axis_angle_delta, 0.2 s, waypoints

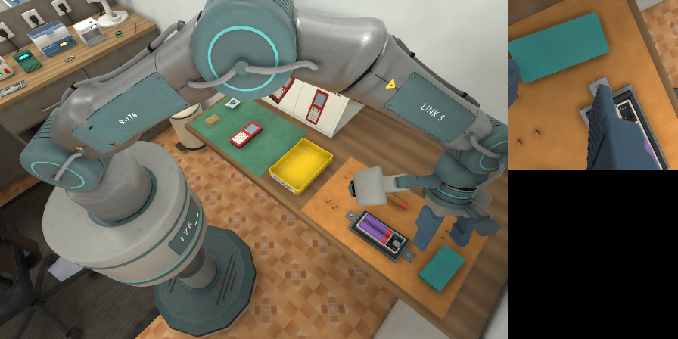R 722 53 59, 4 -28 -96, -96 -29 5, 62. Base. Camera 485 -205 627, -24 53 -81, 96 25 -11

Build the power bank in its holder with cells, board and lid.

position: 1.3 -0.5 0.0; rotation: 0.28 0.10 -0.95 21.5
base: 0.0 0.0 0.0
